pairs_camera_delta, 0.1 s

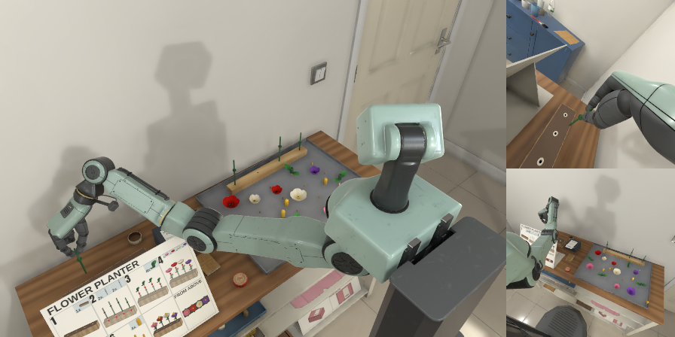R -523 240 1200, -5 79 61, -77 36 -52, 0, tips 20 46 149, 22 68 150, 8 53 83, -13 50 73. Base. Camera 1215, -1 -74 -67

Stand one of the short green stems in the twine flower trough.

position x=-23 y=+36 z=-10 rotation rx=+0.0 ry=-3.0 rz=-1.7 thumb thumb_x=+1 thumb_y=+4 thumb_z=-1 index index_x=+1 index_y=-4 index_z=-2 middle middle_x=+0 middle_y=+0 middle_z=+0 ring ring_x=+0 ring_y=+0 ring_z=+0 | base forward=+0 left=+0 turn_left=+0.0
